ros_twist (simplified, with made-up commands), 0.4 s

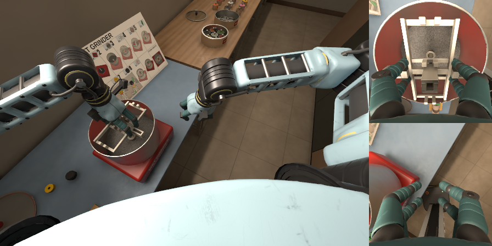R 380 -97 202, 26 12 -96, -12 -98 -16, 33, tips 18 -24 131, 19 24 131, -19 24 131, -19 -24 131. L 380 154 215, 0 0 -100, -62 -79 0, 77, tips 19 46 131, 19 -48 131, -19 -47 131, -19 46 131. Base. Camera 118 -12 626, 47 -9 -88, -19 -98 0

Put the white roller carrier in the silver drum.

right_twist: {linear: {x: 0.000, y: 0.000, z: 0.000}, angular: {x: 0.00, y: 0.00, z: 0.00}}
right_gripper: {position: 0.033}
right_thumb: {thumb_x: 0.000, thumb_y: 0.000, thumb_z: 0.000}
right_index: {index_x: 0.000, index_y: 0.000, index_z: 0.000}
right_middle: {middle_x: 0.000, middle_y: 0.000, middle_z: 0.000}
right_ring: {ring_x: 0.000, ring_y: 0.000, ring_z: 0.000}
left_twist: {linear: {x: -0.002, y: -0.002, z: -0.067}, angular: {x: 0.02, y: 0.00, z: -0.02}}
left_gripper: {position: 0.062}
left_thumb: {thumb_x: 0.000, thumb_y: 0.000, thumb_z: 0.000}
left_index: {index_x: 0.000, index_y: 0.000, index_z: 0.000}
left_middle: {middle_x: 0.000, middle_y: 0.000, middle_z: 0.000}
left_ring: {ring_x: 0.000, ring_y: 0.000, ring_z: 0.000}
cmd_vel: {linear: {x: 0.000, y: 0.000}, angular: {z: 0.000}}
